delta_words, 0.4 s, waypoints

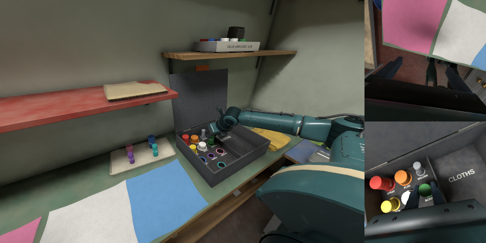R 156 413 570, -21 82 53, 93 0 36, 28. L -390 287 15, 0 100 0, 84 0 55, 110. Base. Head -33 30. Camera 497, 0 50 87, 100 0 0

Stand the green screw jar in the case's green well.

R down 4 ccw 1 close 5 L away 1 B500500500 E500501
